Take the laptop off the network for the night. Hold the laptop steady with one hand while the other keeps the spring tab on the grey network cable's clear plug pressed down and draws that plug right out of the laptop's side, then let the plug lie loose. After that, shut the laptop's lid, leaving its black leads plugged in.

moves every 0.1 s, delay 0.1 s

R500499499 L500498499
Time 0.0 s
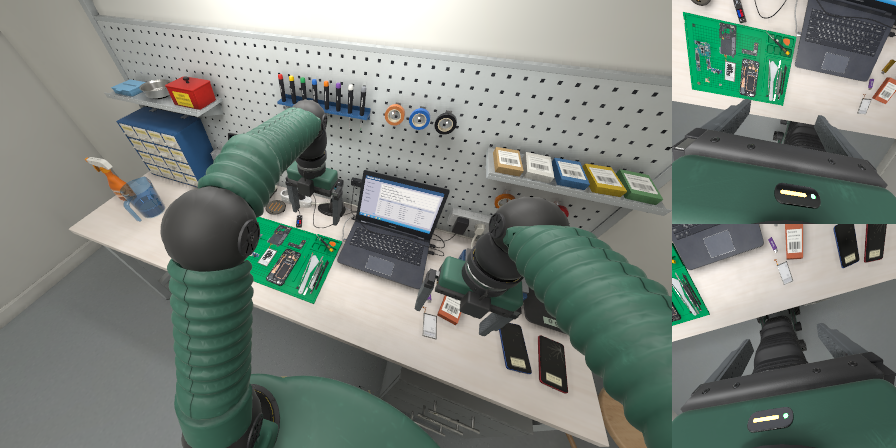C549 R554624300500600500591500458110e546543223 L486628372500600500591500459110e465553297

B502500494
B507500479
L501499499 B513500462
B516499452
B515499454
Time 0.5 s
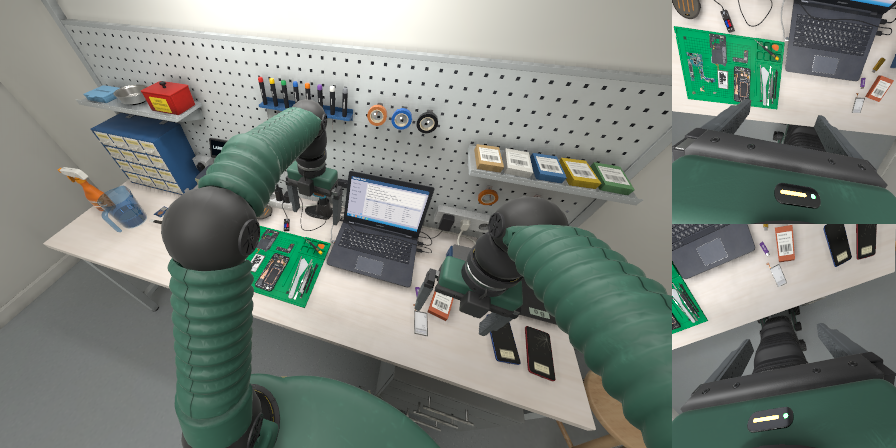C548 R555624301500600500591500458110e546543224 L486628373500600500591500459110e464553296

R502499498 B511499467
hold
hold
hold
hold
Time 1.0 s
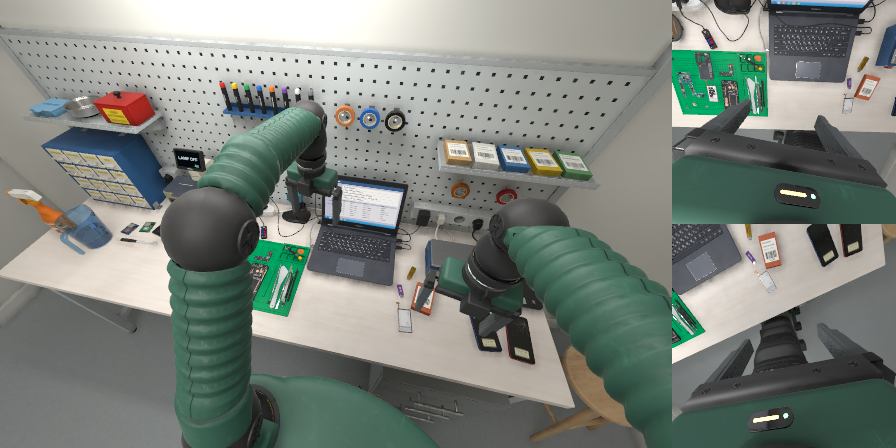C548 R554624300500600500591500458110e545543223 L485628372500600500591500459110e465552297

hold
hold
hold
hold
hold
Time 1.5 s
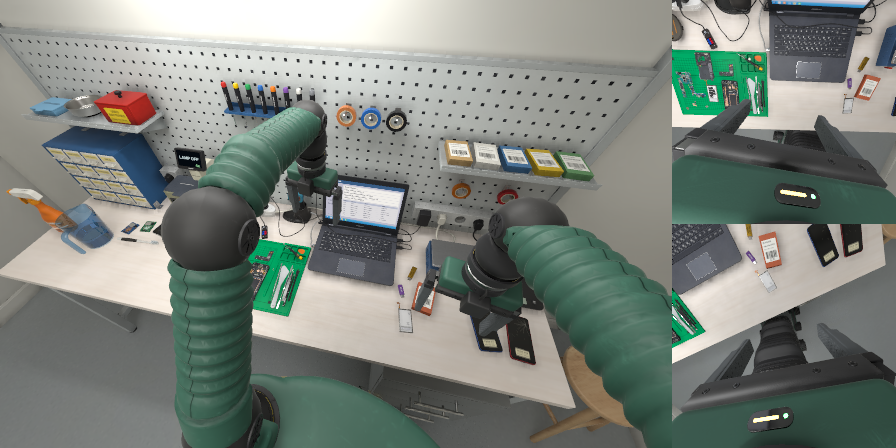C549 R554624300500600500591500458110e546543223 L486628372500600500591500459110e465553297

hold
R500500501500500500460 L500500500500500500460
R498507509501499500460 L499507504501499500460
R496516518501499500460 L497516509502499500460
R494526529502498499460 L494525515503498499460
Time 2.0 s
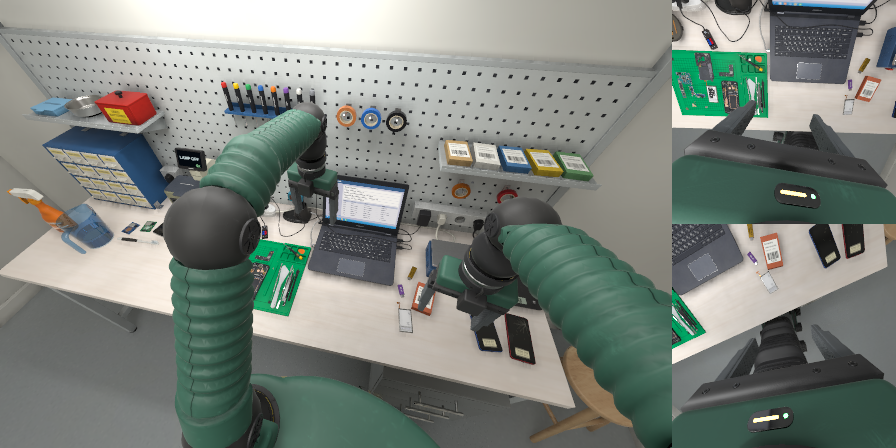C548 R554627303500600501591500459083e546543225 L485630374500600501591500460086e465553298

R493531537502497499460 L493531519503498499460
R492534539503497499460 L493534519503497499460
R492534539503498499460 L493533519504497499460
R492534538504498499467 L493532519504497499465
R492534538504497500500 L494533518504498499500
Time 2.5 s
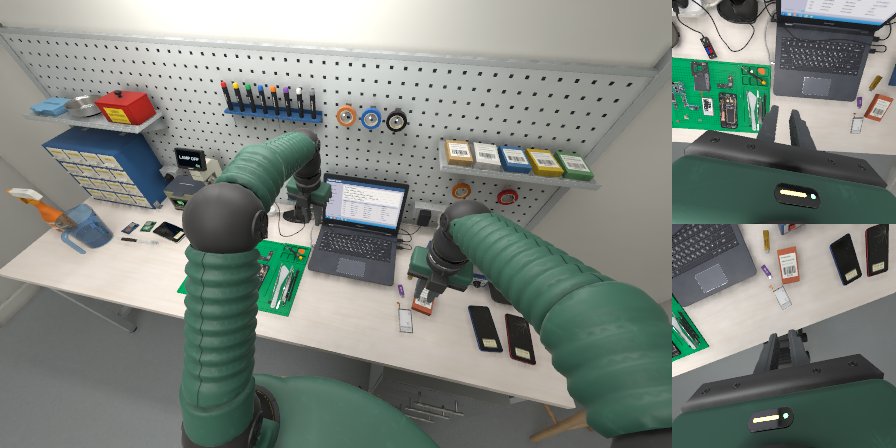C549 R550644322502600503593499463011e548547244 L482647384502600506593501464014e465557305

R493535539504497500500 L495534518504498499500
R493535539504497499500 L495533518504497499500
R493536538504497499500 L494533519504497499500
R493536537503497499500 L494533518504497498500
R494536537503497499500 L494533518504497498500
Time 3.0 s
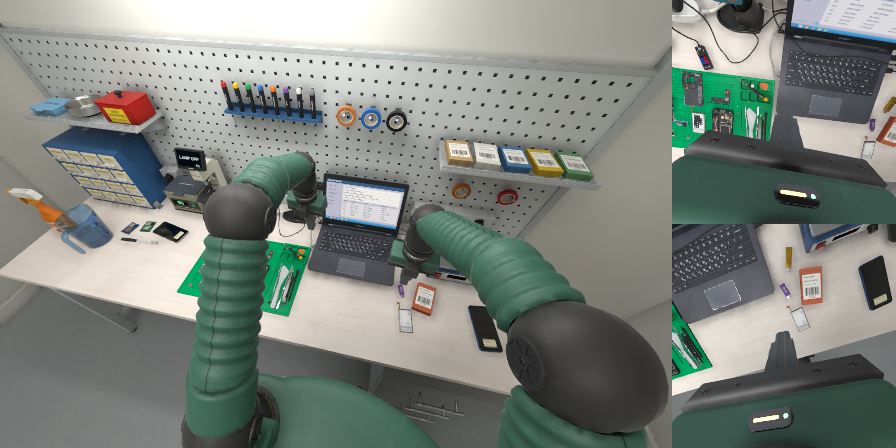C549 R546663342503600508595500468000e547557265 L479666394503599511595501468000e465565314

R494536537504497499500 L495533518504498499500
R494537537504498500500 L495534517504498500500
R494537535504498500500 L496534517504497499500
R495538534504497499500 L496534516504497499500
R495539533504497499500 L497534515504497499500
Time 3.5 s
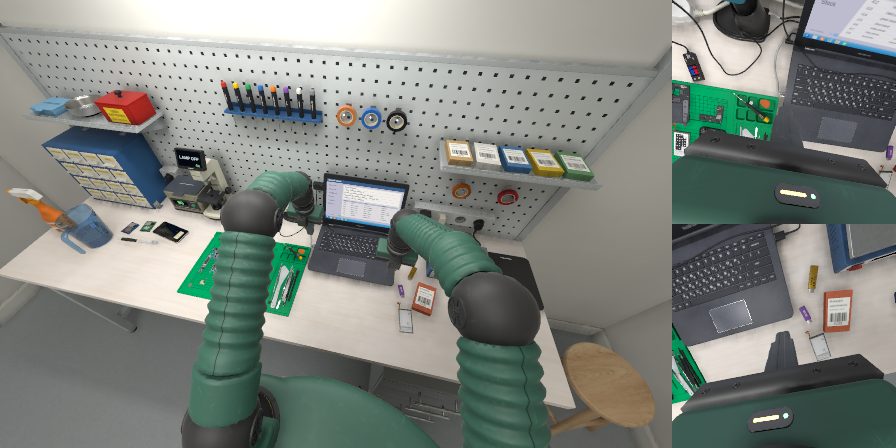C549 R543683361503599512596500472000e546575282 L476685404505598517596500473000e464576323

R496538530503497499500 L498533514504498499500
R497536526503498499500 L498530513504498499500
R498531518503498500500 L499524509503498499500
R499524511503498500500 L500518505
R501513505 L501509502502499500500
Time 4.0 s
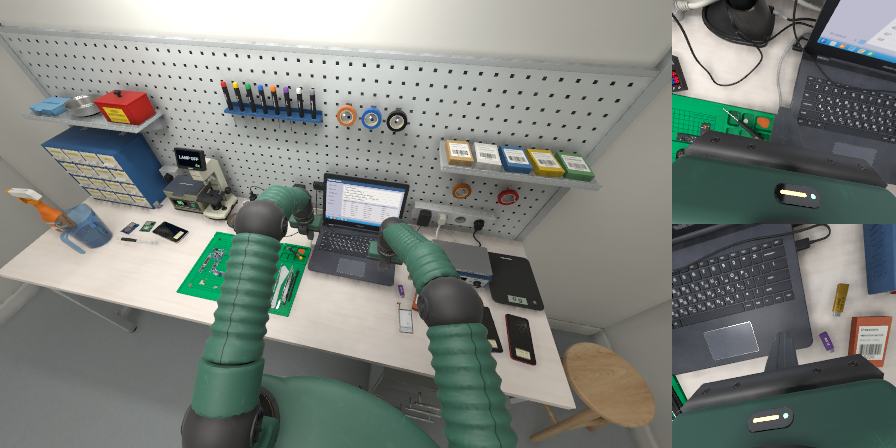C549 R541702374504599515597500477000e544597293 L475701410506597522597500477000e464589330

hold
hold
hold
hold
hold
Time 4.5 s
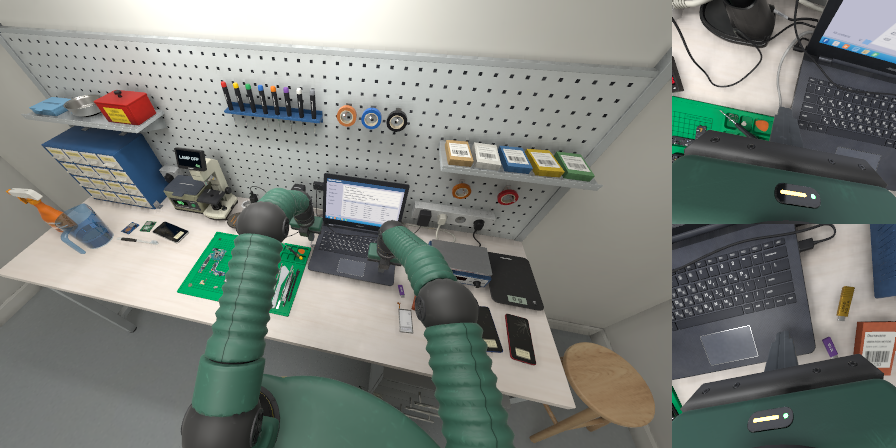C549 R541704375504599516597500477000e544601294 L476703411505597524597500477000e465591331

hold
R501497497 L501496498
L501496497
R501497498
hold
hold
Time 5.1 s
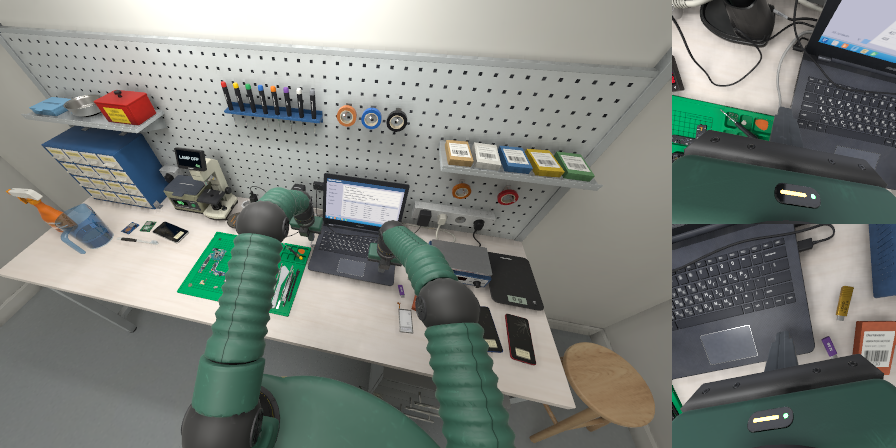C549 R541704375504599517597500477000e544600294 L476702411505597524597500477000e465590331

hold
R500507499 L500507500
R500514499 L500515500
R500516499 L500518500
R501511500 L501515500
R501507499 L501511499
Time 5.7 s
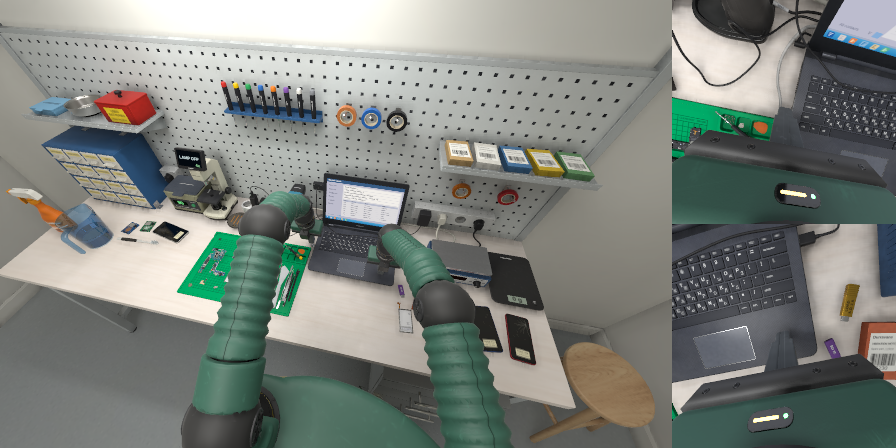C549 R541709375504599516597500477000e544604295 L476708411505597523597500477000e465594332

R501504498 L500508498
L499505499
L498505499
L496505500
L495505500
